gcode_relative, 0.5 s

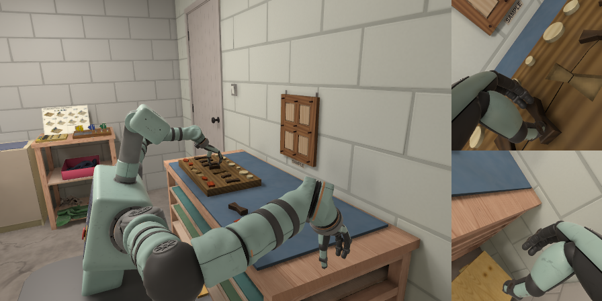R 496 -457 150, 0 -4 -100, 97 26 -1, 50, tips 13 8 104, 17 70 106, 4 71 105. L 588 532 78, 1 0 -100, -98 20 -1, 31, tips 13 -19 104, 18 -61 105, 3 -64 105. Base. Camera 58 -887 568, 37 89 -27, 92 -40 -3

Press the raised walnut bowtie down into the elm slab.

T1 G91 G1 X-0.5 Y-1.2 Z-0.3 A0.0 B0.0 C0.0 S50.3
T2 G91 G1 X0.3 Y0.9 Z-18.3 A-0.1 B0.4 C0.0 S37.6
T2 M100 (thumb) -1.0 1.1 0.7
T2 M100 (index) 0.1 -1.0 -0.3
